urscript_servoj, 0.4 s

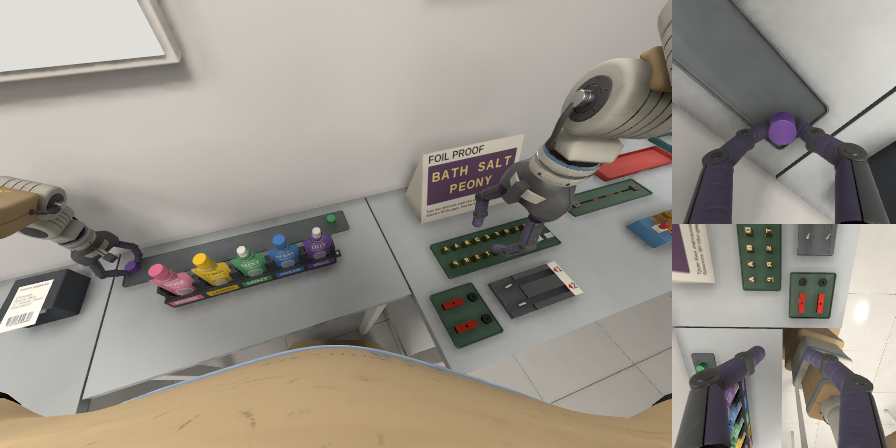R joints 122 44 -103 129 -83 23 -22, 308 -276 300, 0 0 -100, -96 -26 0, 41, tips 0 -29 146, 0 28 147. L joints 72 50 -120 33 -52 28 61, 365 613 28, 0 0 -100, -91 42 0, 26, tips 0 20 147, 0 -23 147. Torso joints 585. Base. Head 0 55. Camera 89 2 644, 57 0 -82, 0 -100 0
servoj([2.1279, 0.7751, -1.8021, 2.2510, -1.4552, 0.4011, -0.3858]) # right
rq_move(173) # right
set_thumb([0.000, -0.029, 0.146]) # right
set_index([0.000, 0.028, 0.147]) # right
servoj([1.2625, 0.8708, -2.1009, 0.5741, -0.9121, 0.4869, 1.0692]) # left
rq_move(202) # left
set_thumb([0.000, 0.020, 0.147]) # left
set_index([0.000, -0.023, 0.147]) # left
set_torso([0.585])
set_base([0.000, 0.000, 0.0000])
set_head([0.0013, 0.9592])

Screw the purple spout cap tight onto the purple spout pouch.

set_index([0.000, 0.029, 0.147]) # right
servoj([1.2963, 0.9092, -2.0718, 0.6504, -0.9445, 0.4311, 1.0673]) # left
rq_move(235) # left
set_thumb([0.000, 0.015, 0.144]) # left
set_index([0.000, -0.013, 0.143]) # left
set_base([0.000, 0.000, 0.0001])
set_head([0.0024, 0.9590])
